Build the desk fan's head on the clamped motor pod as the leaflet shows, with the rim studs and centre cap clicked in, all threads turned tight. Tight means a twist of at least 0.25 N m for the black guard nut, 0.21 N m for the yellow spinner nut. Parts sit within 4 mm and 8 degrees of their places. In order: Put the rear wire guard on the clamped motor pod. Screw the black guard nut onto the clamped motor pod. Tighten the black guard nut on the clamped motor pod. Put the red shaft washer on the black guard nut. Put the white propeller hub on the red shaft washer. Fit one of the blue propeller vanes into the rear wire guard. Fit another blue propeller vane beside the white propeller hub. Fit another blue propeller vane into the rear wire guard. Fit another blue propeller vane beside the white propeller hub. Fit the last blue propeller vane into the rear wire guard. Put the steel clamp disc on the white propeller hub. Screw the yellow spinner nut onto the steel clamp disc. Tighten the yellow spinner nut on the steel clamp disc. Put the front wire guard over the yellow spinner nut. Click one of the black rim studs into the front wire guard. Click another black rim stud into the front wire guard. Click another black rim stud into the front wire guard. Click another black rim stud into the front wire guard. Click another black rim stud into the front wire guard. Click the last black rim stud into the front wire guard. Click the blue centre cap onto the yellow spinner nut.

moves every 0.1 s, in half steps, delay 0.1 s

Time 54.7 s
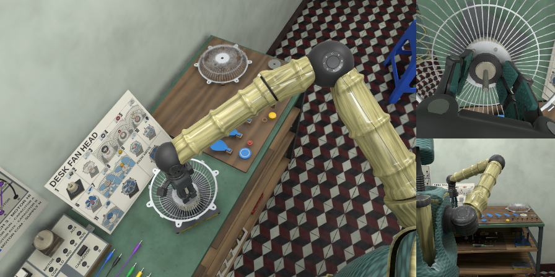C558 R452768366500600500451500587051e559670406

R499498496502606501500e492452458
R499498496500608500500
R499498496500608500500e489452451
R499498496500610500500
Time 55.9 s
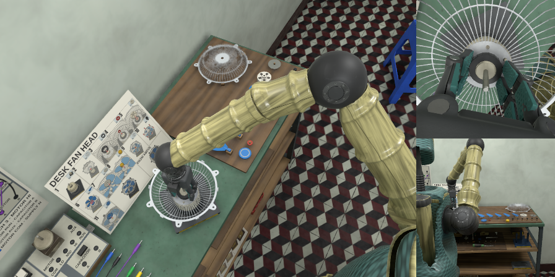C558 R452768367500600500592500462051e550641369

R500498494500608500500e476474418
R502498494501588498500
R502498492501546498500
R504498493500514500500
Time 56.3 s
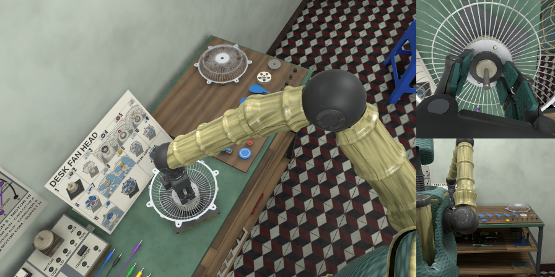C558 R451768367500600500548500412052e545636353

hold
hold
R501498498500500500500
hold
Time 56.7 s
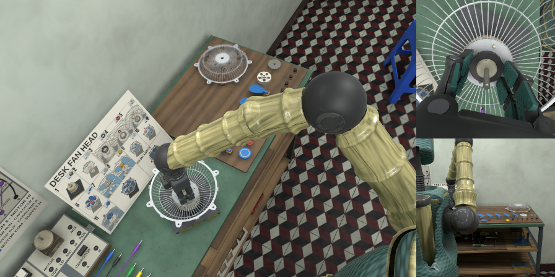C558 R451768367499600500546501411051e545636351

hold
hold
R502498499500500500510
R502498499500500500509
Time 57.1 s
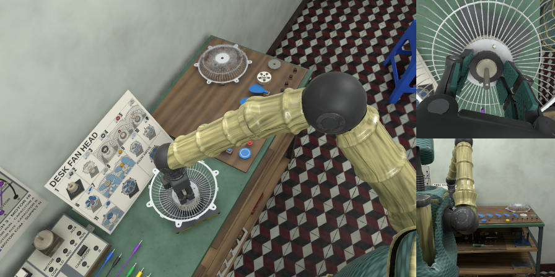C558 R451768367499600500546501411052e545636352

hold
hold
R501492498
R503468497499502498500
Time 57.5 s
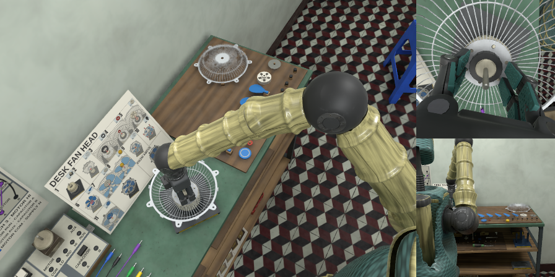C558 R451768367499600500546501411060e545636351

R505444497
R508436502500498500500e534476498
R514444508500496500477e536480506
R523460521500492500500e537484517
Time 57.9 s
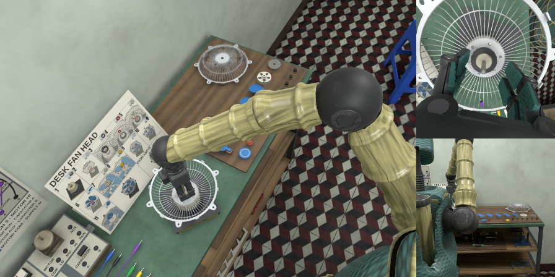C558 R453756367500600500546500411060e550632350

R534476535500488500500
R547494547500484500500
R556504556501482498500
R564510565501480498500e552498557
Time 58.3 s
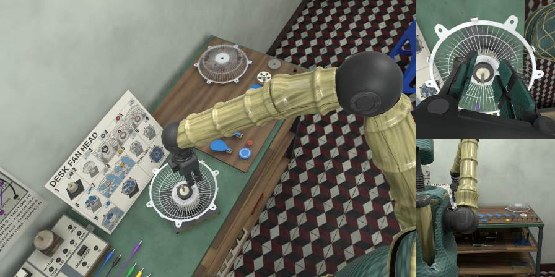C558 R461752375500600500555500416037e559628355

R570514568500478500500
R573520571498476499500
R571524569500478500500e553508559
R568534566501478498500e550512558
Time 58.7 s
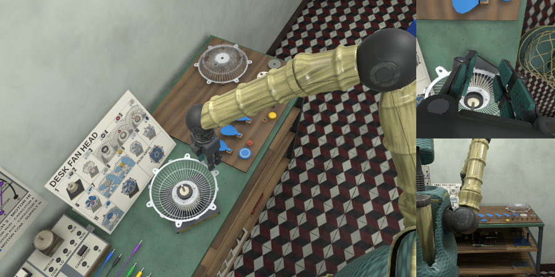C558 R477756390500600499568500427037e571628368

R566542565501478498500e544518555
R564550565500480500500e539522553
R563554562500480500500e537524552
R562554560502480499500e534526554
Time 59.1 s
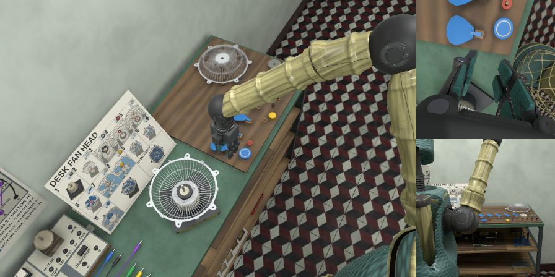C558 R489764403500600499578500437037e581632381

R562556560502480499500e535528552
R560556559500480500500e533530549
R557552554500482500500e533530545
R544540542500486500500e525524535
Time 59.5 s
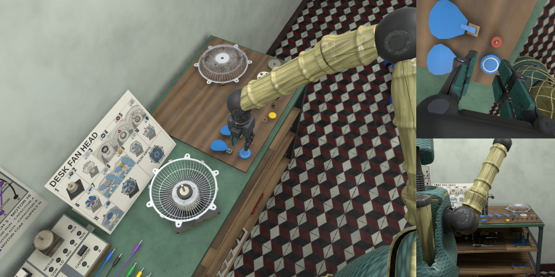C558 R504778418500600499588500452037e589639393

R531528528501490498500e517516522
R514512515e508506509
hold
hold
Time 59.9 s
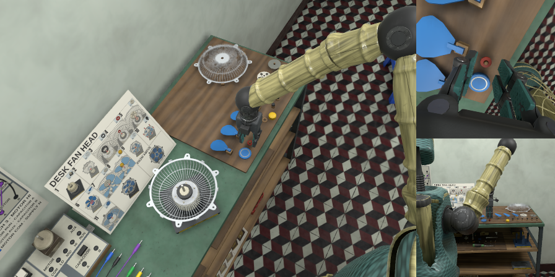C558 R510783424500600499590500457037e593643399

hold
R502514501502500501495
R503528503
R501532502
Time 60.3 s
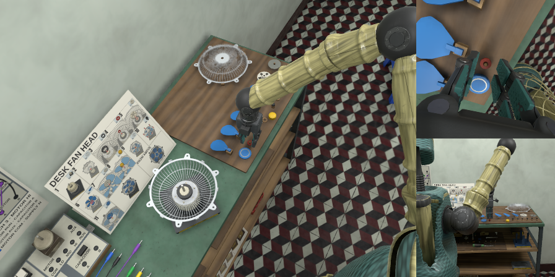C558 R510785424500600500590500457032e593643399

R500530500
R500518500
R501506498
hold
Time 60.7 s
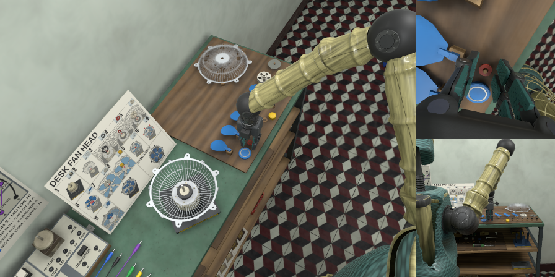C558 R510790424500600500590500457032e589645400

R500500500500500500483
hold
hold
hold
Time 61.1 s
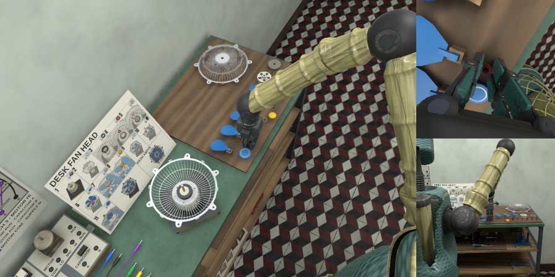C558 R510790424500600500590500457018e589645400

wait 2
R501486498e512498501
R499472498
R493466494500496500500
R486464485500488500500
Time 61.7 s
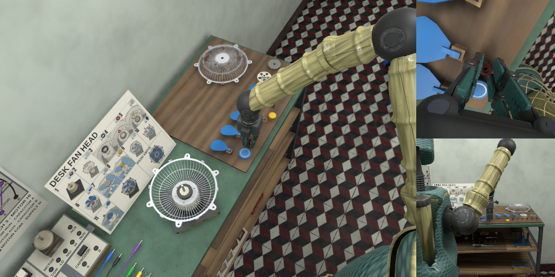C558 R510787424500600500591500458018e591645400

R471460471500472500500
R457454456500456500500e506496500
R445448446500446500500e501500502
R438444440500442500500e496500499
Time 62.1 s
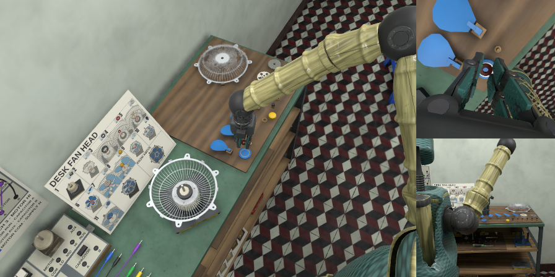C558 R503777416500600500598500481018e593642398

R437442438500440500500e492502500
R437442438498440499500e487504500
R437444438498438499500e481508501
R435450437500438500500e477510501
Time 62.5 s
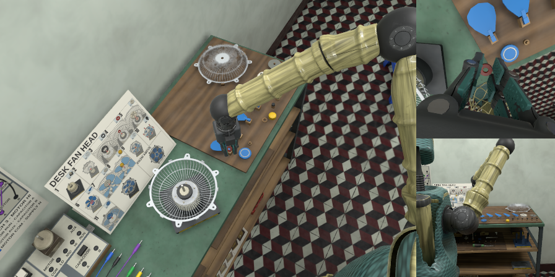C558 R491766404500600501598500522018e591642398

R432454434500434500500e468514503
R430460432498432499500e460516503
R429470429498430501500e451522502
R427476429498430501500e446526501
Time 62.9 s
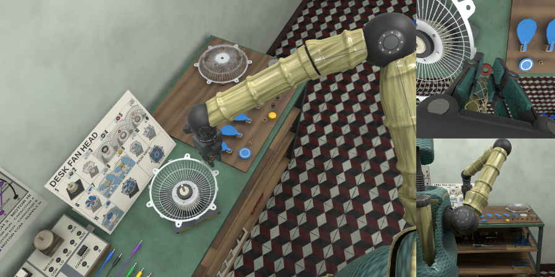C558 R474755388500600500570500571018e584645398

R429482429500432500500e442528500
R430486432500434500500e438528498
R442492443499444502500e449524497
R455496455499456502500e459522496
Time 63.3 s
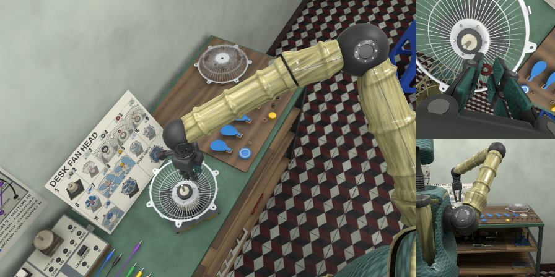C558 R459751373500600500527500596018e571650397

R470504468499468502500
R478510477500478500500
R487510488500488500500
hold
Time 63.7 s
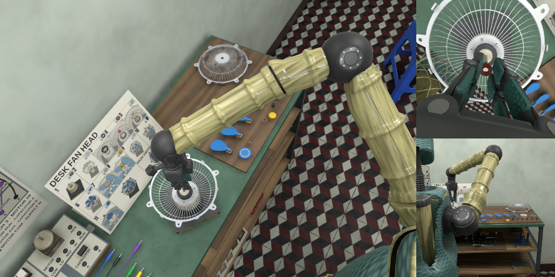C558 R453752366500600500505500600018e563654396

hold
hold
hold
R500504500
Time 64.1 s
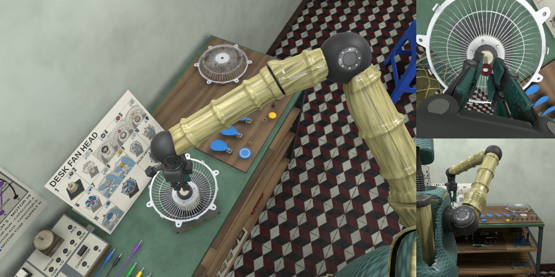C558 R453753366500600500504500600018e562655396

R500506500
R498508499
R498508499
R498506499
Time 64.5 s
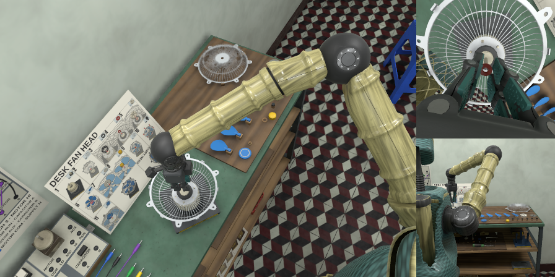C558 R453754366500600500504500600018e562655396

R498504499
R498506499
R500510500
R500510500
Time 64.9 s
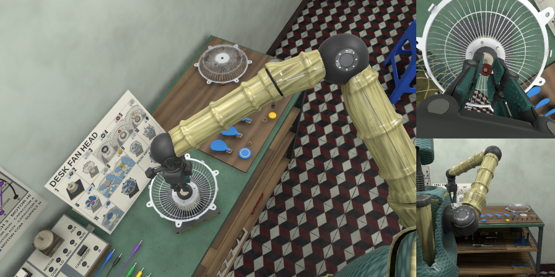C558 R452756367500600500504500600018e561656396

R500510500
R501510498
R501510498
R500510500
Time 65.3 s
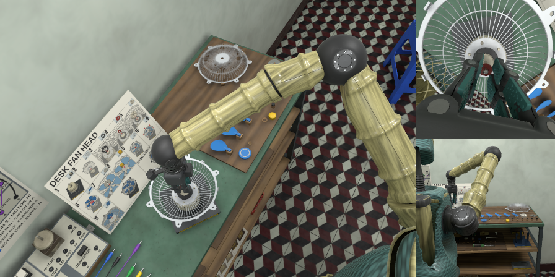C558 R452758367500600500504500600018e561656396

R500510500
R500510500
R501510498e498510508
R501510498e498510508
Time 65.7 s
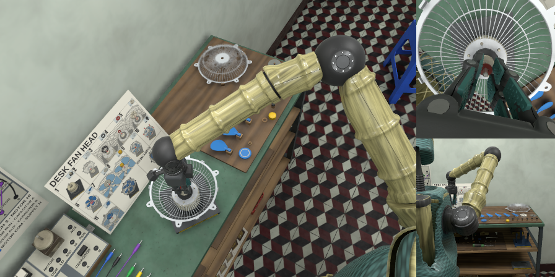C558 R452760367500600500504500600018e560657396

R500510500e497506503
R500510500e498504501
R501510498e498504501
R501510498e498504501
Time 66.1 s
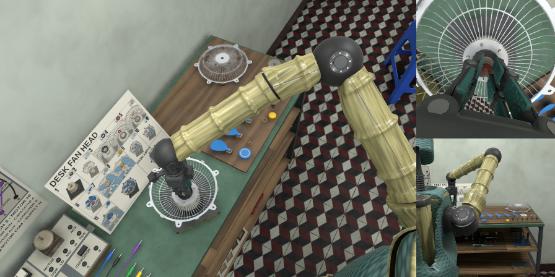C558 R452762367500600500504500600018e559659398

R500510500e498504501
R500510500e496504501
R500510500e496502501
hold
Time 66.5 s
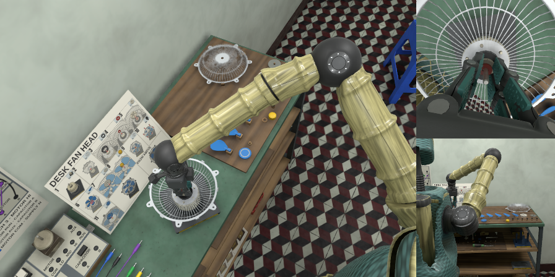C558 R452765366500600500504500600018e559659398

hold
hold
hold
R500498500498500499511
hold
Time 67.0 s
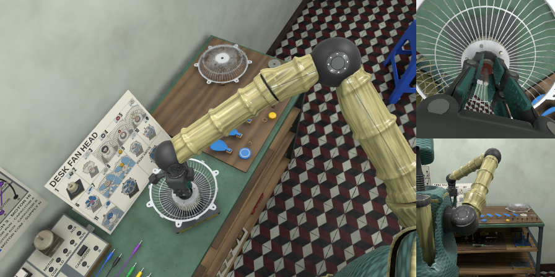C558 R452765367500600500504500600018e558660398

hold
hold
R501494498
R501470498
R502446501500502500500
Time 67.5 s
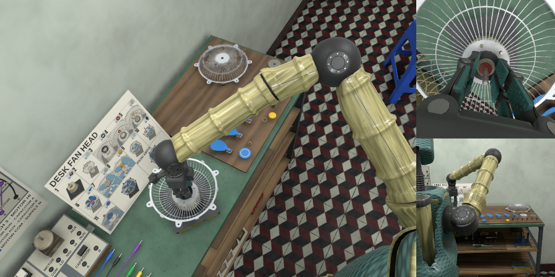C558 R452765367500600499504501600029e559660398

R507434510502506501500e526476495
R514438525502508501540
R523456542500514500540
R531478557498520499537
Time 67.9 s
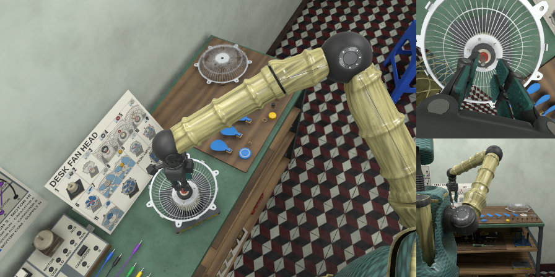C558 R453754368500600500507500600029e564655397

R540500568500526500500e547498524
R547514581500530500500e550502529
R551520588500530500500e550504527
R552522592501532498500e551506525
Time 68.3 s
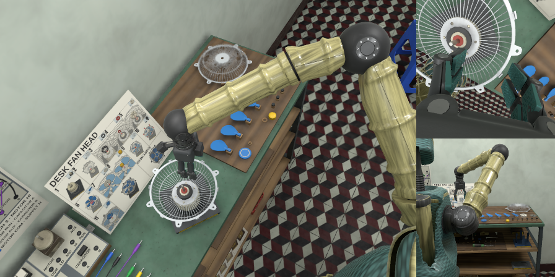C558 R462751384499600499526501596071e575653402

R553524591501532498500e549508525
R554524593500534500500e551508525
R554524593502534501500e550508523
R554522593502534499500e544508519
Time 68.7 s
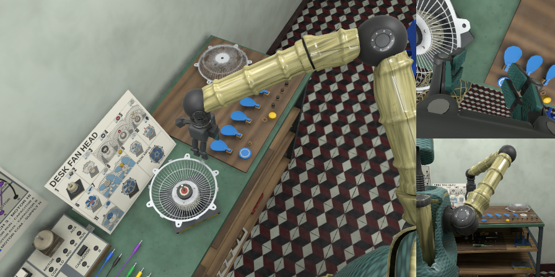C558 R472755402500600499546501589071e586655408

R553522591501532498500e542510519
R553522591500532500500e542512519
R555522591502534501500e541512518
R554522593502534499500e536514519
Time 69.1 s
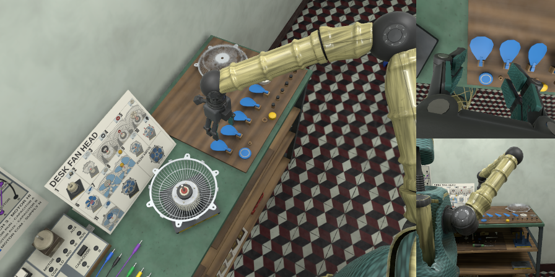C558 R485761425499600499570501572071e596658413

R552522592501532498500e532516518
R552524592500532500500e531518515
R554522593502534501500e531518515
R555522591502534499500e527518516
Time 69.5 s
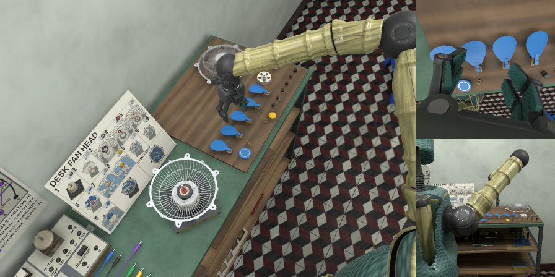C558 R497766445499600499585501552071e604662417

R555522591501534498500e523520515
R553522591501534498500e520522516
R553524591502532501500e518524516
R555524591502532501500e516524515
